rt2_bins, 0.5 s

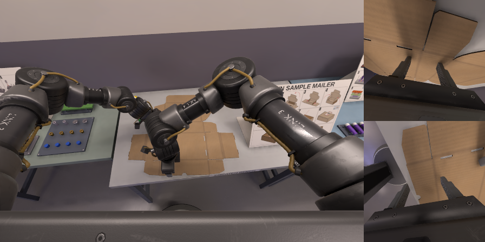R 349 52 44, 6 0 -100, 100 4 6, 80. L 546 75 18, 2 -54 -84, 100 3 0, 65. Base. Head 0 54. Camera 121 -1 687, 58 0 -81, 0 -100 0

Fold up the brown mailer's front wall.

0 127 140 126 128 128 126 70 129 142 128 128 128 128 104 128 128 128 128 128
